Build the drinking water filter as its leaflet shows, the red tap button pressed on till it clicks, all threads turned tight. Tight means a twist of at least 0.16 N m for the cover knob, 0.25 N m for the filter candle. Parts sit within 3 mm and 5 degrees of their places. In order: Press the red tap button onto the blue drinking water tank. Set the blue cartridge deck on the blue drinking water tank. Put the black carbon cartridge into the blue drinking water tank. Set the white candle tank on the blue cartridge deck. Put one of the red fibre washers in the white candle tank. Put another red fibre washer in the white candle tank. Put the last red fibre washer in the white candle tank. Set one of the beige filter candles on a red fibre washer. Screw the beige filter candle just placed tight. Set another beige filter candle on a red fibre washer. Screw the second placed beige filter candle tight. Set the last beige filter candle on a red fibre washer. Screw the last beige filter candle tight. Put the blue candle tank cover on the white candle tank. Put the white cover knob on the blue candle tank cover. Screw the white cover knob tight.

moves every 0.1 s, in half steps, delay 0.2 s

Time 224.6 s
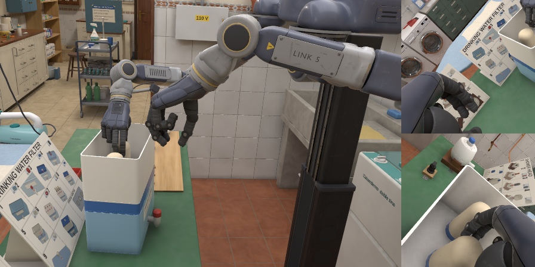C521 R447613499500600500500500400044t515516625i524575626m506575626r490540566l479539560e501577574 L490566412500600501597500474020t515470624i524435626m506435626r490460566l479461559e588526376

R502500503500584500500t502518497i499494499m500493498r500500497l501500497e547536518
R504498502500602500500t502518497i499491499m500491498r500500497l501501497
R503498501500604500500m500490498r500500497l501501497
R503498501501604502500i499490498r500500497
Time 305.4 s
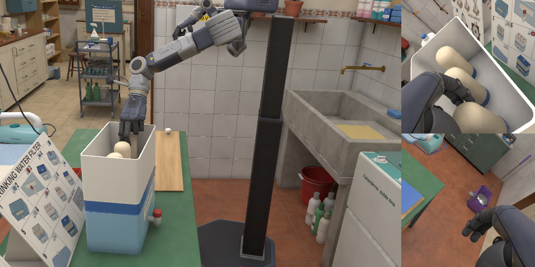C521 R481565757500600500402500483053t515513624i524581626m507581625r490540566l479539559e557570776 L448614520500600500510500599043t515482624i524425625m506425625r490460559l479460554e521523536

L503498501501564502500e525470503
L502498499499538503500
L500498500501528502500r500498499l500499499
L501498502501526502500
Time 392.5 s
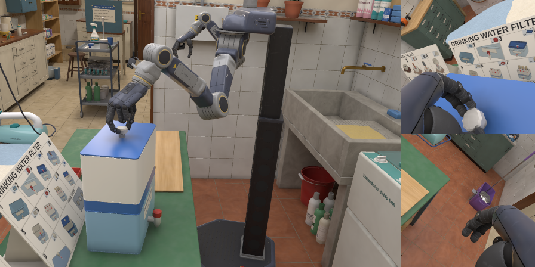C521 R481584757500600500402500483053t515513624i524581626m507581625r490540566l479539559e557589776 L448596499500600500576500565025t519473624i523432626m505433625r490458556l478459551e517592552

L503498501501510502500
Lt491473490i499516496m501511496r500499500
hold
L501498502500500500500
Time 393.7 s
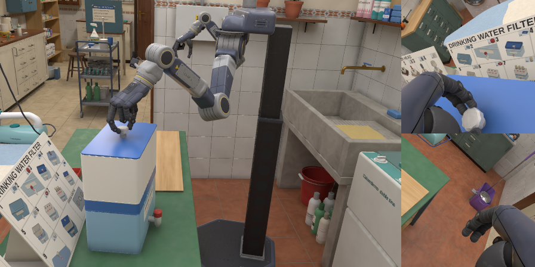C521 R481584757500600500402500483053t515513624i524581626m507581625r490540566l479539559e557589776 L449596500499600500577500564026t515471624i524431626m506431625r490457556l478458551e519593552

Lt494475490
hold
hold
L501498497
L497498495
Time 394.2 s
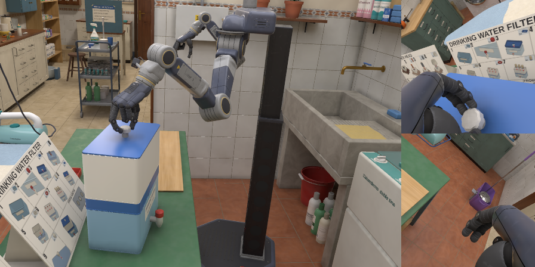C521 R481584757500600500402500483053t515513624i524581626m507581625r490540566l479539559e557589776 L450596501499600500576500565026t514472624i524432625m506431625r490457556l478458551e519593552

L496498493
L496498493
hold
Lt495472489i498513496
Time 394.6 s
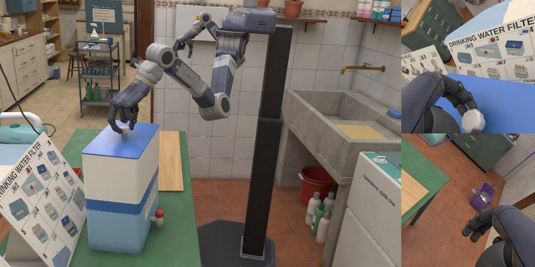C521 R481584758500600500402500483053t515513624i524581626m507581625r490540566l479539559e557589776 L449596500500600500576500565026t514473624i524433625m506433625r490457556l478458551e519593552

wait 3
L500498496500504500500t497485496i499506498m500506498
Lt500500501i500501500m500501500
Lt500501500i500498500m500498500
L501498497t499501499i500497500m500497500
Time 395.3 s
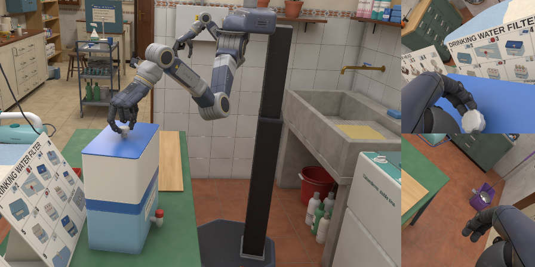C521 R481584758500600500402500483053t515513624i524581626m507581625r490540566l479539559e557589776 L449596500500600501577500564026t514474624i524434625m506433625r490457556l478458551e518592552

L502492499500500500500t499502499i500496500m500495500
L503484501
L503474505498502501500m500498500
L504468514498506501500i500499500r500501502l500501501
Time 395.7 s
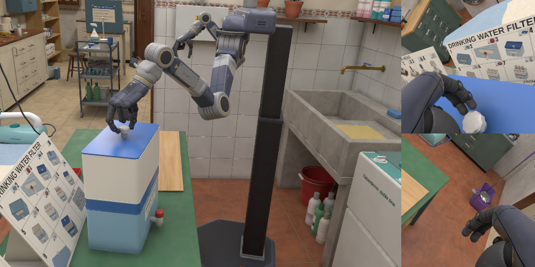C521 R481584757500600500402500483053t515513624i524581626m507581625r490540566l479539559e557589776 L448596500500600501577500564033t515479624i524431625m506431625r490457556l478458551e518592551

L506468529500514500500t501500500i500499500r500502503
L505474546500522500500i500499500m500499500r500503504l501502505
L507482560500528500500i500499500r500501506l500500504
L508488570502532499500l500501503
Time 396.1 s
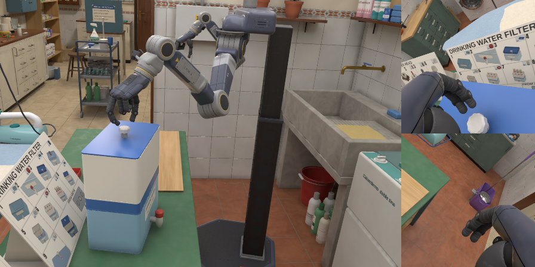C521 R481584757500600500402500483053t515513624i524581626m507581625r490540566l479539559e557589776 L448590502500600500579500561036t514479624i524429625m506428625r490458557l478459552e517590550

L509490575502534499500r500500504l500500502
L506490574500534500500e506510506
L506490570500532500500r500500502l501500502
L507492560503528501500
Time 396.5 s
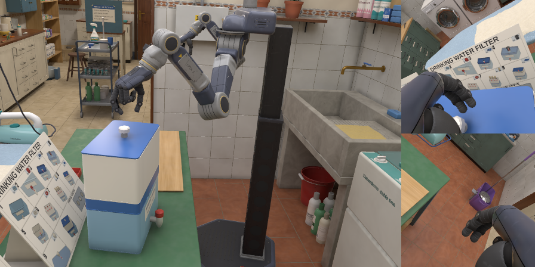C521 R481584757500600500402500483053t515513624i524581626m507581625r490540566l479539559e557589776 L449586518500600500592500539037t515479624i524428625m506427625r490460564l478461557e518592552

L504494545503520501500
L504496528502512499500l500500501
L504498514500506500500
L504500502500502500500
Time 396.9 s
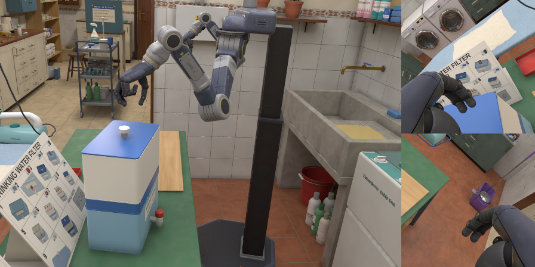C521 R481584757500600500402500483053t515513624i524581626m507581625r490540566l479539559e557589776 L450585530500600500598500521037t515479624i524428625m506427625r490460566l479461558e518594553

hold
hold
L503498501
hold
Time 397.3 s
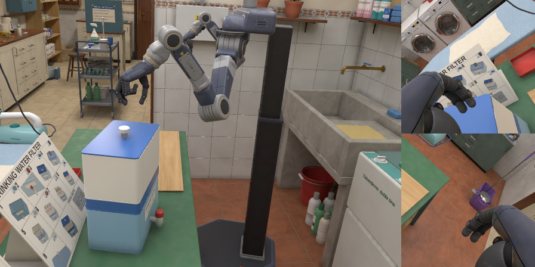C521 R481584757500600500402500483053t515513624i524581626m507581625r490540566l479539559e557589776 L450585532500600500599500517037t515479624i524428625m506427625r490460566l478461559e518594553

hold
hold
hold
hold
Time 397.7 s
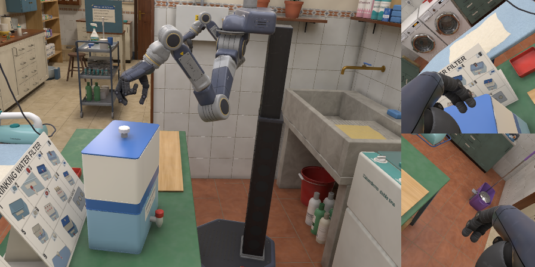C521 R481584757500600500402500483053t515513624i524581626m507581625r490540566l479539559e557589776 L450585532500600500599500517037t515479624i524428625m506427625r490460566l478461559e518594553

hold
hold
hold
hold
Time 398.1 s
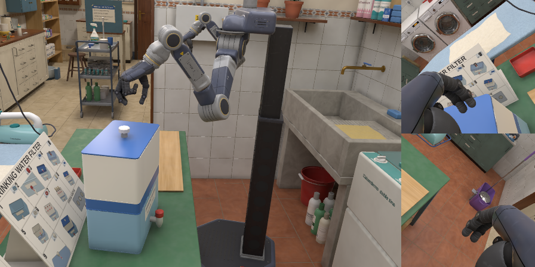C521 R481584757500600500402500483053t515513624i524581626m507581625r490540566l479539559e557589776 L450585532500600500599500517037t515479624i524428625m506427625r490460566l478461559e518594553

done
